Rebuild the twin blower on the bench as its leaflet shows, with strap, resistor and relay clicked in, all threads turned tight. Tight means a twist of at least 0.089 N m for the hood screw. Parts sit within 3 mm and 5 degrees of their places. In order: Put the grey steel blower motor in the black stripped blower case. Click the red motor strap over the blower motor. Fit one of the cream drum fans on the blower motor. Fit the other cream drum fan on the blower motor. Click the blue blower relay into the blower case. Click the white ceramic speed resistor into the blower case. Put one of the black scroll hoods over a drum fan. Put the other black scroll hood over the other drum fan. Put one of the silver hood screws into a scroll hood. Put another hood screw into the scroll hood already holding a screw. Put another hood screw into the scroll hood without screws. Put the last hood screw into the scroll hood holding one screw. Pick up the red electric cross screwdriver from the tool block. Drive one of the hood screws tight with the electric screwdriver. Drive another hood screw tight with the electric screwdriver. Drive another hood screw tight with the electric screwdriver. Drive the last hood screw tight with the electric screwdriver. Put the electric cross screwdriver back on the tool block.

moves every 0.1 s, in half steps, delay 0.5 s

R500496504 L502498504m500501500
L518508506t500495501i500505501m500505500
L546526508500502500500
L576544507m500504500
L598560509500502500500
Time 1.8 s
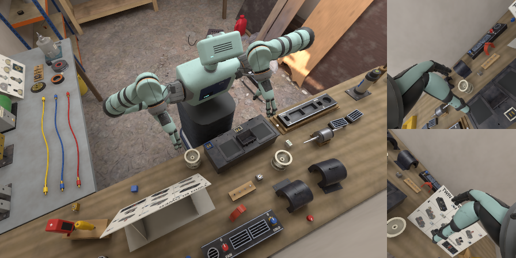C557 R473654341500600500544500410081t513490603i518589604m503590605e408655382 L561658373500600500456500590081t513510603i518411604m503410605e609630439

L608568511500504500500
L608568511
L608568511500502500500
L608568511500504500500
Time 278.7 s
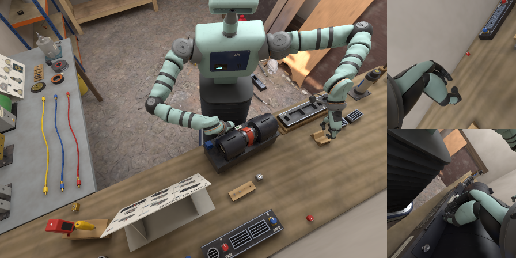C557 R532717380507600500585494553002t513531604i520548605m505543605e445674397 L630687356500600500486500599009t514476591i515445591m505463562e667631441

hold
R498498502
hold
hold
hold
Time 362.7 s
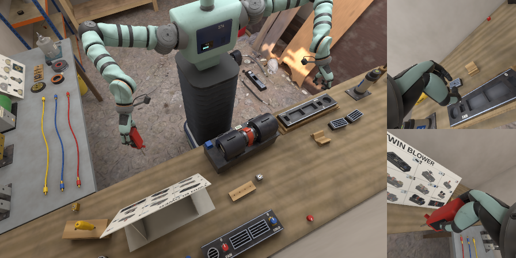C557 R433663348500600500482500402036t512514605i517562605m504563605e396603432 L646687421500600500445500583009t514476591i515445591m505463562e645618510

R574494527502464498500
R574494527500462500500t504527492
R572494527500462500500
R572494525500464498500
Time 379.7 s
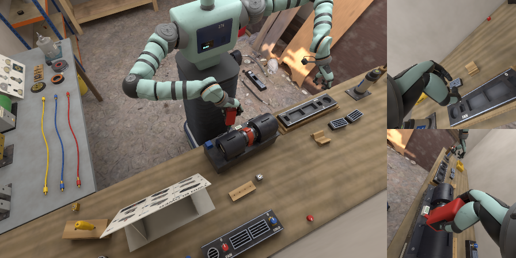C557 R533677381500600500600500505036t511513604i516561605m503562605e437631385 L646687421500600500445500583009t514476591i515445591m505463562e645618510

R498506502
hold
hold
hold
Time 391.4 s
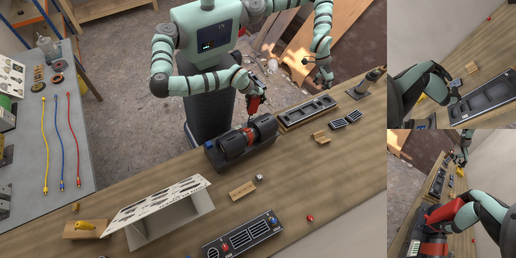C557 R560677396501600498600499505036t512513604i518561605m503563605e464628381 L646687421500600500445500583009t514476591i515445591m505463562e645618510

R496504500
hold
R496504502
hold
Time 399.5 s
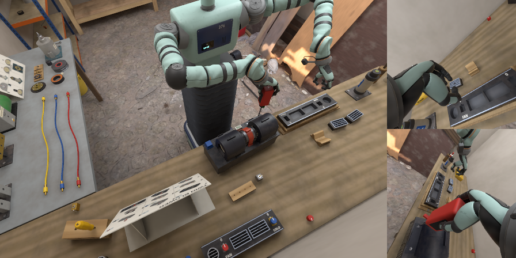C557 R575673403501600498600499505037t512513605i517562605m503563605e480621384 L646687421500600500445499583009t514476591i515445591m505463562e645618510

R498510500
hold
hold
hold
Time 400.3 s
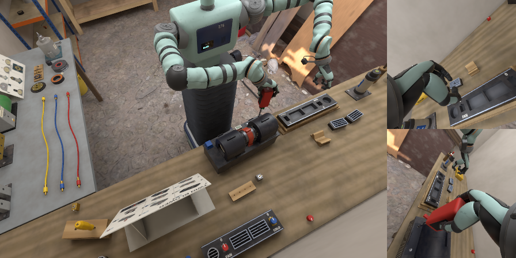C557 R576676404502600497600498505036t512513605i517561605m503563605e481623384 L646687421500600500445500583009t514476591i515445591m505463562e645618510

hold
hold
hold
hold
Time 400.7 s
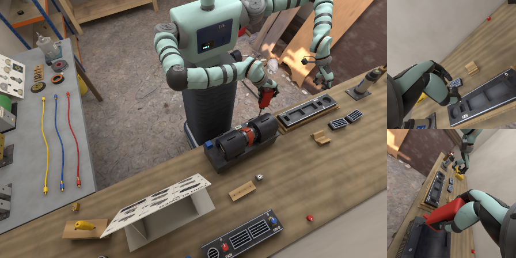C557 R576677403502600497600498505036t512513605i517561605m503563605e481623384 L646687421500600500445500583009t514476591i515445591m505463562e645618510

hold
R496506500
hold
hold
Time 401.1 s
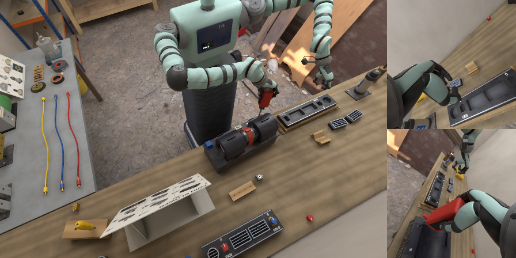C557 R576677403502600497600498505037t512513605i517561605m503563605e481623384 L646687421500600500445500583009t514476591i515445591m505463562e645618510

hold
hold
hold
hold
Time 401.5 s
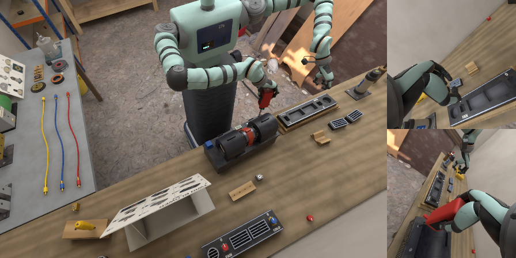C557 R576677403502600497600498505037t512513605i517561605m503563605e481623384 L646687421500600500445500583009t514476591i515445591m505463562e645618510

R496506502
hold
hold
hold
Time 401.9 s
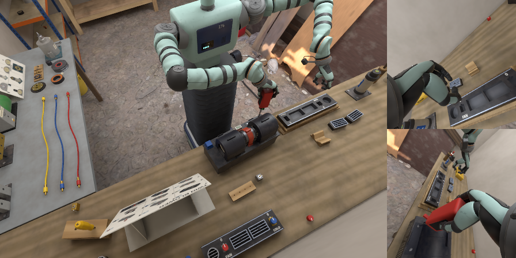C557 R576677403502600497600498505037t512513605i517561605m503563605e481624383 L646687421500600500445500583009t514476591i515445591m505463562e645618510

hold
hold
R498506500
hold
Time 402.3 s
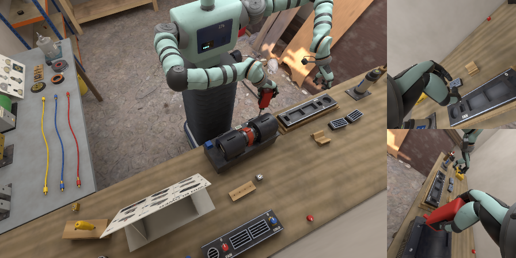C557 R575677403502600497600498505037t512513605i517561605m503563605e481624383 L646687421500600500445500583009t514476591i515445591m505463562e645618510

hold
hold
hold
R496504500
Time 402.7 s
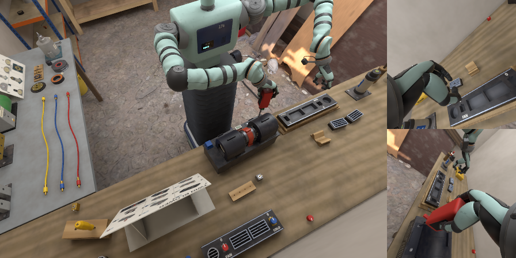C557 R576678403502600497600498505037t512513605i517561605m503563605e481624384 L646687421500600500445500583009t514476591i515445591m505463562e645618510

hold
R496506500
Rt504529492
hold
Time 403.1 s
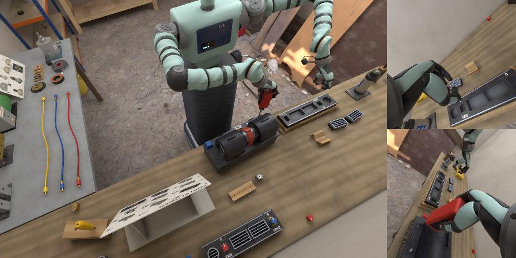C557 R576678403502600497600498505037t512513605i517561605m503563605e481624384 L646687421500600500445500583009t514476591i515445591m505463562e645618510

hold
hold
hold
Rt512529492i499485496m499488496
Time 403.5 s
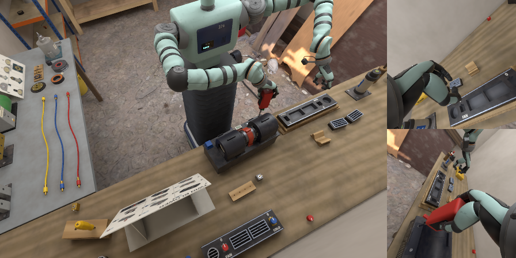C557 R576678403502600497600498505037t511513605i517561605m503563605e481624383 L646687421500600500445500583009t514476591i515445591m505463562e645618510

R498504498
R498504496t518529493i498487497m498486496
Rt520530493
R498506498
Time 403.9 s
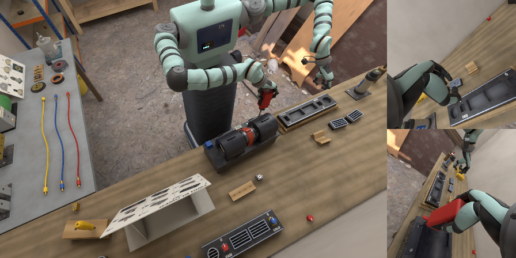C557 R576678404502600497600498506037t506513604i518560605m504564605e481624383 L646687421500600500445500583009t514476591i515445591m505463562e645618510

Rt522530492
R496506496
Rt523531491
hold
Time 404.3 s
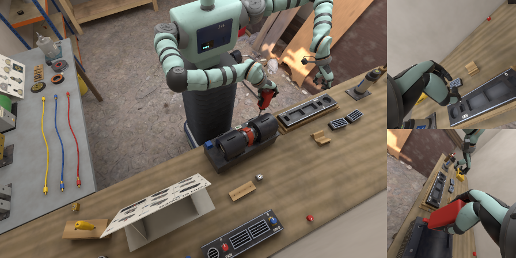C557 R576678404503600497600498507036t502513603i518559605m505565605e481625383 L646687421500600500445500583009t514476591i515445591m505463562e645618510

R496508498
hold
hold
hold
hold
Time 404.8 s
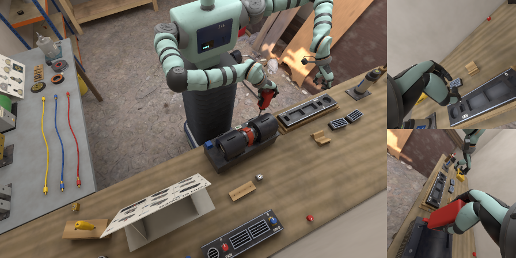C557 R576678404503600497600498508036t503513603i517559605m504565605e481625383 L646687421500600500445500583009t514476591i515445591m505463562e645618510

hold
hold
hold
hold
hold
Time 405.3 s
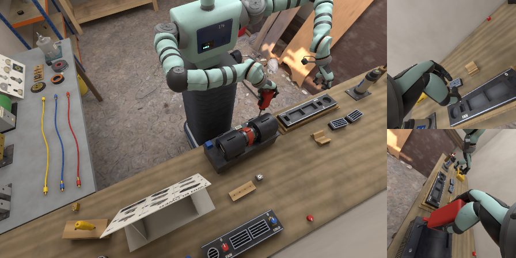C557 R576678404502600497600498508037t505513604i517560605m504564605e481625383 L646687421500600500445500583009t514476591i515445591m505463562e645618510

hold
R496502498500490502500
R496498500500474502500
R496496500500470500500t519530491i499485496m499488497
R496494502500468500500
R496494502500468500500
R494494502500466500500
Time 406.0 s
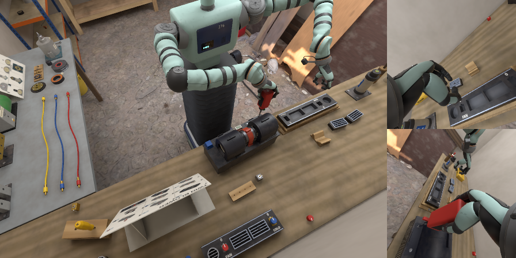C557 R576678403502600497600498509037t506513604i517560605m504564605e481625383 L646687421500600500445500583009t514476591i515445591m505463562e645618510

R494494504500466500500
R496494502500468498500t507529492m500492498
R496494502500470498500t503528492i501483495
R496494502500474500500t499527492m501494498
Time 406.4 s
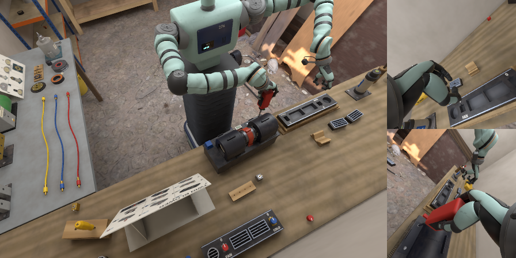C557 R576678403503600497593499538037t517513604i516561605m502562605e481629383 L646687421500600500445499583009t514476591i515445591m505463562e645618511

R496494502500486500500t496526493i501482495
Rt494526493
Rt493526493m501494498
Rt492526493
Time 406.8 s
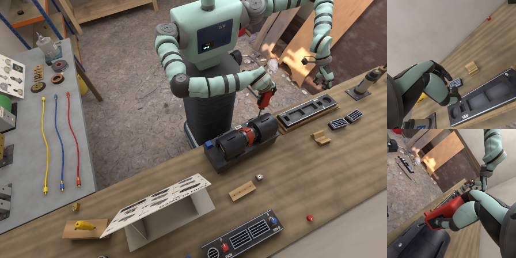C557 R575678403504600498581498558034t525515604i515562605m502560605e483633384 L646687421500600500445500583009t514476591i515445591m505463562e645618511

hold
Rt493527492m501492497
R496490502
R488472500500502502500t495527492
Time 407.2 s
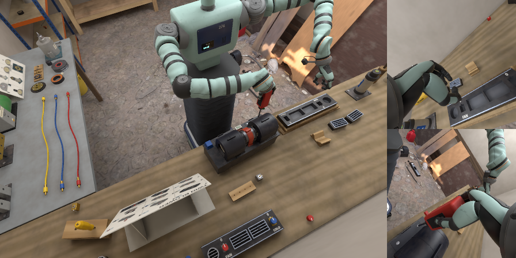C557 R575678403504600498575498566034t524515604i515563605m502560605e484635385 L646687421500600500445500583009t514476591i515445591m505463562e645618511

R474450494500506502500
R442434484500516500500
R412428473500526500500t497527492e404446483
R396448467500532500500e390452489
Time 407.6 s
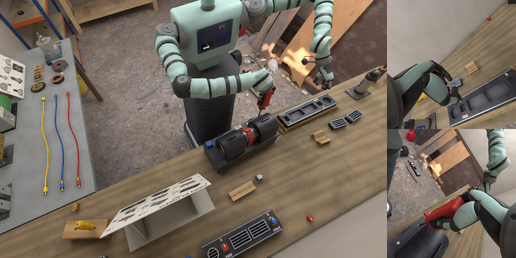C557 R575678403504600498576498565036t519514605i516563605m503562605e484635385 L646687421500600500445499583009t514476591i515445591m505463562e645618510

R394470465502536500500e386466499
R398488465502536500500
R402494463500536502500
R402500463502538502500
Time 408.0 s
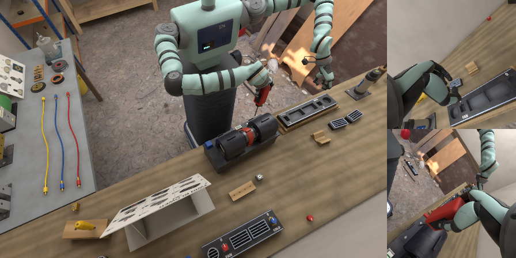C557 R567667401503600498581499558036t515514605i516562605m503563605e477629383 L647687421499600500445499583009t514476591i515445591m505463562e645618510

R402498465502538502500
R402498465500538502500
R402498465500538502500
R400498465500536502500
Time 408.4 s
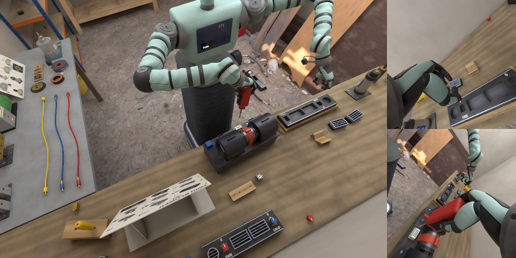C557 R542662392503600497595498532037t512514604i516562605m503563605e446620383 L646687421500600500445499583009t514476591i515445591m505463562e645618510

R402500463500538500500
R402498463500538500500
R402498465500538502500
R404498465500538502500
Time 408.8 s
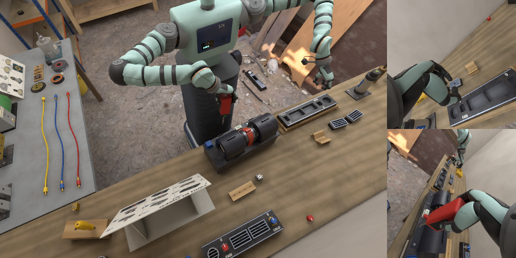C557 R523662385502600496600498507037t512514604i516562605m503563605e429617390 L646687421500600500445499583009t514476591i515445591m505463562e645618510

R404498465500536502500
R404498465500536502500
R404496465500538502500
R406496465500538500500
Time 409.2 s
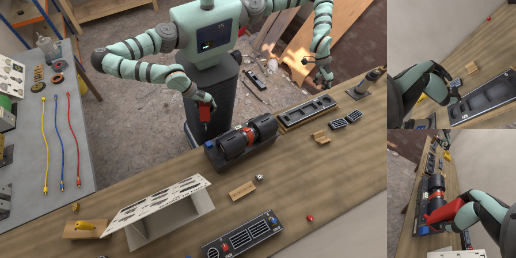C557 R499663376501600496597498475037t512514604i516562605m503563605e407612407 L646687421500600500445500583009t514476591i515445591m505463562e645618510

R406498465500536500500e480488552
R404498467500536502500
R404496465500538502500
R406494465500538502500
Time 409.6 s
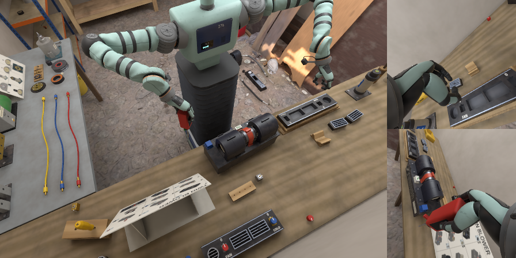C557 R481663369500600496588498452037t512514604i516562605m503563605e400608419 L646687421500600500445500583009t514476591i515445591m505463562e645618510

R406496467500538502500
R406498467498538500500
R404498465498538502500
R406496465500538502500
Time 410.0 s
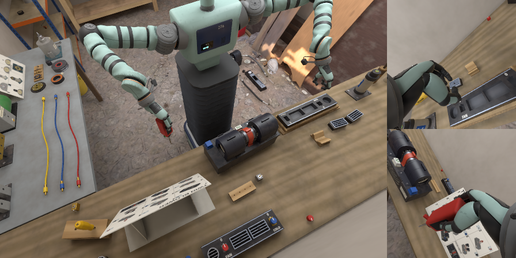C557 R457664360499600497568498427037t511514604i516562605m503563605e395604433 L646687421500600500445500583009t514476591i515445591m505463562e645618510

R406496467500536502500
R408498469498536502500
R412498473498538500500e498508496
R418498481500538500500
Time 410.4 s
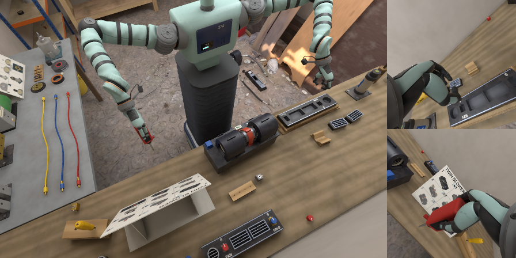C557 R435664352498600497544498410037t511514604i516562605m503563605e395602437 L646687421500600500445500583009t514476591i515445591m505463562e645618510

R424498489500538502500
R430498497500538502500
R434498500498538502500
R438500504498538502500
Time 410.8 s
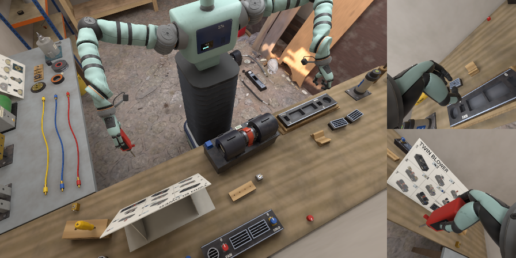C557 R415664345498600498517499402037t511514604i516562605m503563605e394602438 L646687421500600500445500583009t514476591i515445591m505463562e645618510

R440500508500536502500
R444500512500536500500
R446502516500538500500
R448502520500538502500
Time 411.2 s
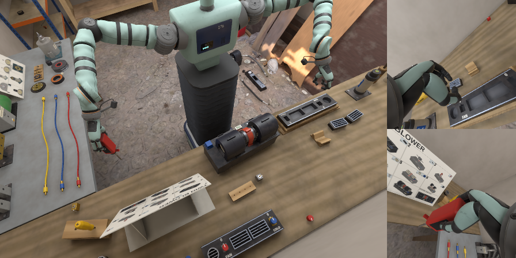C557 R400665343497600499492499400037t511514604i516562605m503563605e395602438 L646687421500600500445500583009t514476591i515445591m505463562e645618510

R448500522500538502500
R450500524500538502500
R452502528500536500500
R452502530500536500500
